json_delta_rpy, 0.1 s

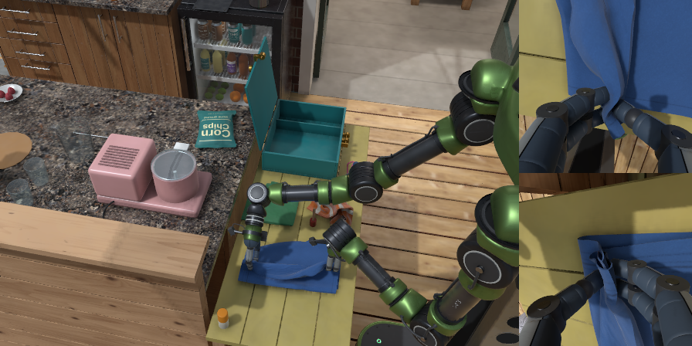R 663 -17 47, 0 37 -93, -2 -93 -37, 1, tips 0 -7 146, 12 11 146, -12 11 147. L 397 -48 69, 1 9 -100, 4 -100 -9, 0, tips 0 13 144, 12 -1 146, -12 -1 145. Base. Camera 438 921 1472, 14 -68 -72, -98 -20 -1

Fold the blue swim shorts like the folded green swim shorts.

{"right": {"position": {"x": 0.2, "y": -3.2, "z": -1.9}, "rotation": {"roll": 0.7, "pitch": 0.0, "yaw": 0.0}, "grip": 0.00}, "left": {"position": {"x": 0.0, "y": -8.0, "z": -5.7}, "rotation": {"roll": 0.7, "pitch": 0.0, "yaw": 0.1}}}
